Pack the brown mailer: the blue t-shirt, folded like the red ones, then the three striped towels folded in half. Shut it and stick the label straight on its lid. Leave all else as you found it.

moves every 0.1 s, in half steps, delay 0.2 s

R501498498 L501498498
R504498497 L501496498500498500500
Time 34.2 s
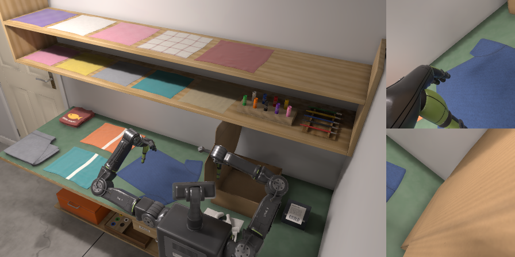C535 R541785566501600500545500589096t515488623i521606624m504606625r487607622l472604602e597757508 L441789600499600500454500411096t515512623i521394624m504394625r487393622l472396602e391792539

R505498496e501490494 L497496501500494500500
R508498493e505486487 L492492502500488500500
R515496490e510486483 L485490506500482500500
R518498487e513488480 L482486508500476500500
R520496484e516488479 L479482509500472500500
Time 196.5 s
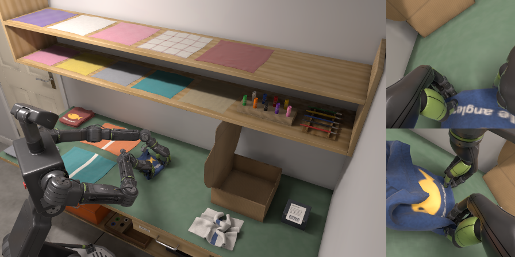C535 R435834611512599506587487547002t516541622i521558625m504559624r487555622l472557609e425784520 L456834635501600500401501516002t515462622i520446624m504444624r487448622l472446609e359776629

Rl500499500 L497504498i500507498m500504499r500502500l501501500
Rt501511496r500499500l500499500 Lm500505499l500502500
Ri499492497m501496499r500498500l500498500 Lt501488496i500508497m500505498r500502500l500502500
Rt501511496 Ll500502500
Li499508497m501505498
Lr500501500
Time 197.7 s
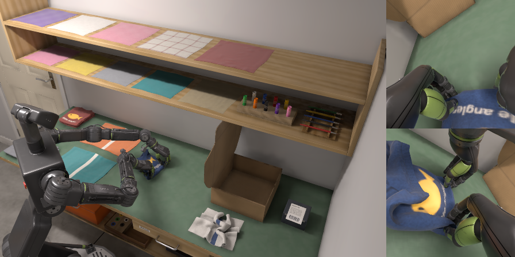C535 R435833611511599506587487547001t516541623i521558625m504558625r487553622l472555609e425784520 L456834635502600500401502516001t515462623i521446625m504446625r487451622l473449609e359776630

R490454501501500498500 L490454506498500495500t501487495
R488450500 L490448501499500493500i500510497r500501500l500501500
R490454501 L489452503498500495500t502486495
R493458501 L492458502500500496500r500501500l500501500
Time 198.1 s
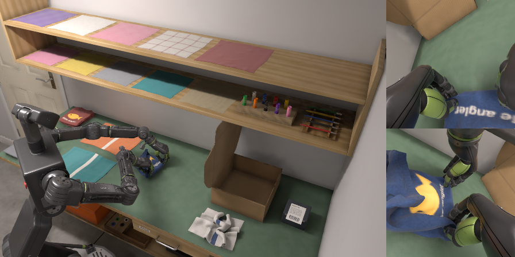C535 R433826611512599506587487547001t516541623i521558625m504557625r487553622l472555609e426782521 L455827637505600499401505515000t515462623i520447625m504447626r487452622l472450609e354773636

R496470500501500498500 L495470502499500497500i499510496m501506497
R496482500 L498480499499500497500
L498490499t501485495
hold
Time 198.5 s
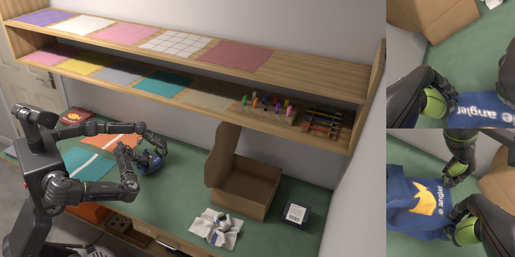C535 R432819612512599507587486547001t516541623i521558625m504557625r487553622l472555609e427779522 L454820637508600499402508516000t516461623i521447626m504447626r487452622l472451609e352772638

R499496497
hold
hold
hold
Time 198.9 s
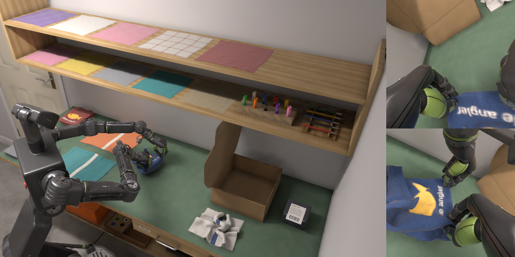C535 R431818612512599507587486547001t516541623i521558625m504557625r487553622l472555609e427779522 L454819637509600499402509515000t516461623i521447626m504447626r487452622l472451609e351772639

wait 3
R497492496 L497490496
R497484498 L497480498
R494470499e505482507 L494466499
R490458497e507476508 L489456499
R489448496 L489448496
